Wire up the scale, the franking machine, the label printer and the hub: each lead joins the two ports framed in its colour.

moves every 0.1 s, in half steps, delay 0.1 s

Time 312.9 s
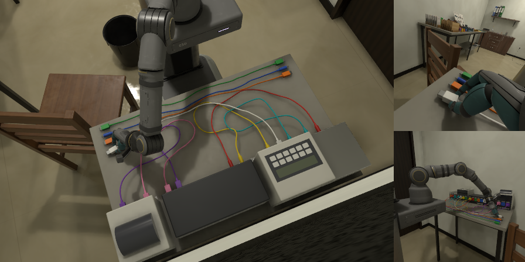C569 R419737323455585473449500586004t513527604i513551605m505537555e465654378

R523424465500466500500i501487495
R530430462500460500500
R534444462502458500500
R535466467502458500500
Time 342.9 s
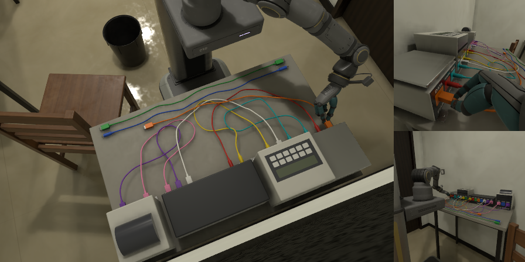C569 R593729341519575436404499471000t510532603i513546606m505537553e545654397

R493494509498490498500t502499500i500499498m500499506
R490488513500492498500t501499500i500502499m500499505
R478480513502502500500t500493501i499509500m500500506
R462472509502518500500t500492501i499511500m500500504
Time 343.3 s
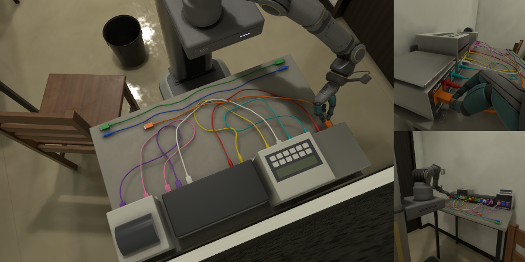C569 R592728343522574437406500466000t512530604i514547605m505536558e543648397

R441466502504532501500t500494500i499507500m500500502
R423466499504540501500m500500501
R406472496506544501500m500500501
R398482495506546501500
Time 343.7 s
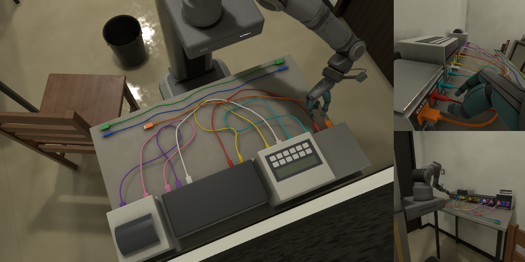C569 R583723343513575435402500481010t512523604i513555605m505536562e540644395

R392490492506548501500
R390494492506548501500
R388496492506546501500
R388496492506546501500
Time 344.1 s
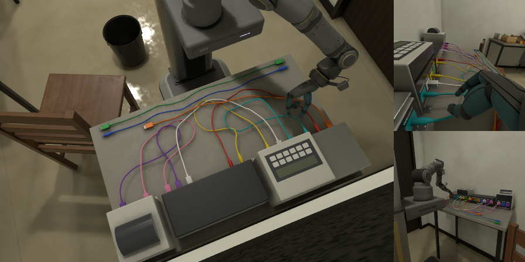C569 R561720342492578437401500513010t512523604i513555605m505536562e532638390

R388496492506546499500
R388496492504548499500
R386496492504546499500
R386496490504546499500
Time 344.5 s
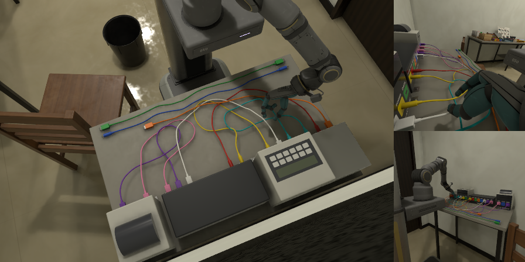C569 R541720341476579444408500540010t512523604i513555605m505536562e523635387

R386498490507546497500
R388500490505546497500
R386506490505546497500
R386512490505546497500
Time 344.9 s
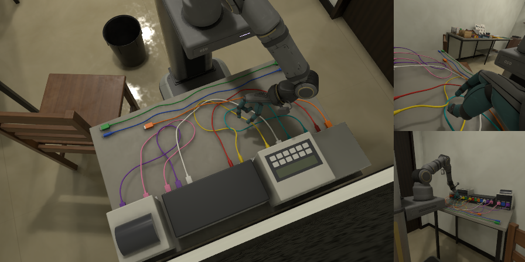C569 R523720340464581454421500561010t512523604i513555605m505536562e516633384

R384518489505546497500
R386524490505546497500
R393528488503544496500
R402530490503538496500
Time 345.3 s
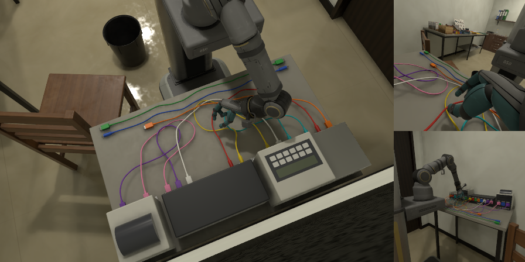C569 R500724338454583470444499583010t512523604i513555605m505536562e504635379

R419526490500530498500
R438522493500524498500
R462514497
hold
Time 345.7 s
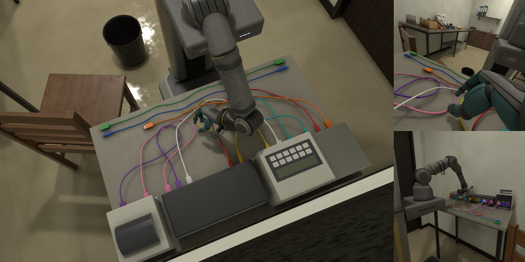C569 R486728337451584479461500592010t512523604i513555605m505536562e498639377

hold
hold
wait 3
R502498500
hold
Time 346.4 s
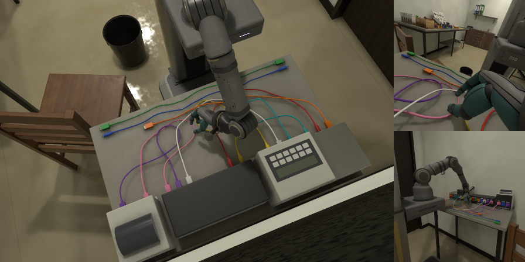C569 R485729337450584480462500592010t512523604i513555605m505536562e498639377

hold
hold
hold
B497497500
B490488500
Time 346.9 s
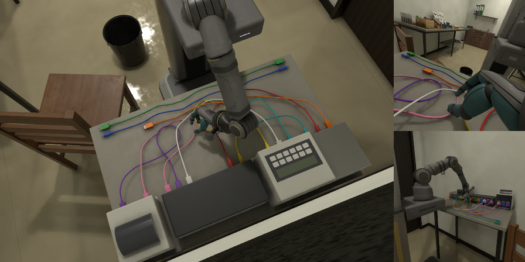C569 R485728337450584480462500592010t512523604i513555605m505536562e497638377

R498500500 B480475500
B471465500
B466459499
B467460499
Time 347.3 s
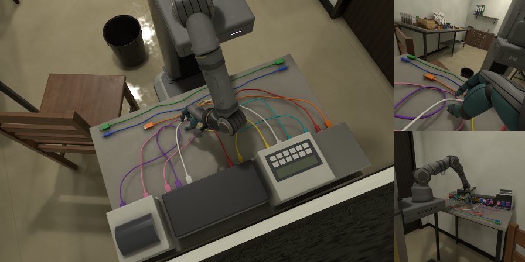C569 R475729341450584480462500592010t512523604i513555605m505536562e487639380

B471465500
B479475500
B490487500
hold
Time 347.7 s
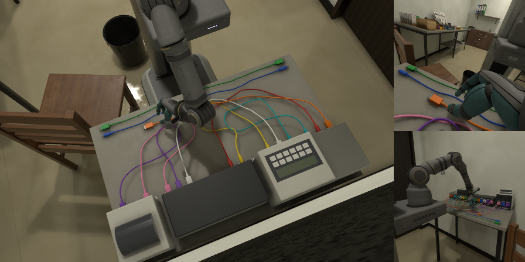C569 R455728347451585480462500592010t512523604i513555605m505536562e467639387

hold
hold
hold
R488508496
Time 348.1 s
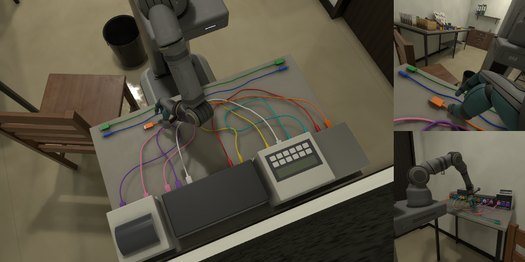C569 R455729347450584480462500592010t512523604i513555605m505536562e468639386

R479520493500502500500
R465532489500504498500
R461536488
R467538489
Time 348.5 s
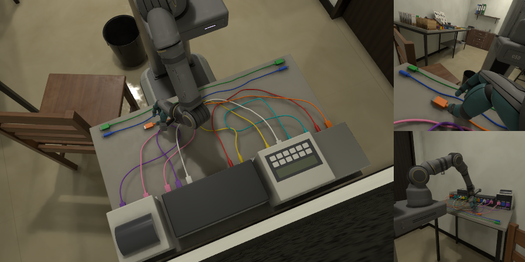C569 R451732346451585481463500593010t512523604i513555605m505536562e466642385

R481536493
R492528497
R498520500
R500510500
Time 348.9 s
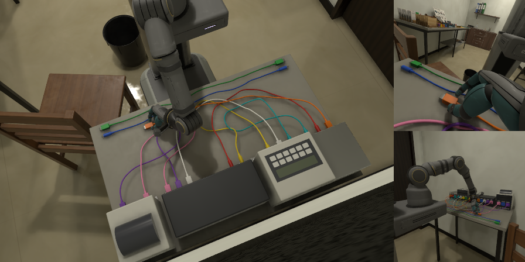C569 R448738344451585481464500593010t512523604i513555605m505536562e465646383

hold
hold
Rt500502500i500497500
Rt500506499i501493499m500500498
Rt501510498i502489497m500500497
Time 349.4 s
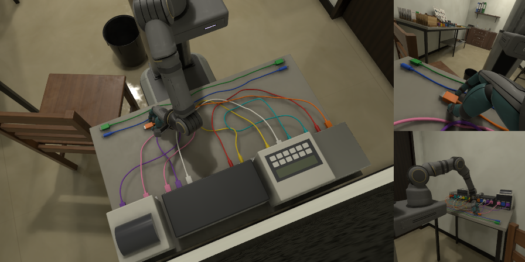C569 R448739345451585480463500593009t513524604i513554605m505536562e465646383

Rt501510498
Rm500500497
hold
Rt500510497i501492497m500500497
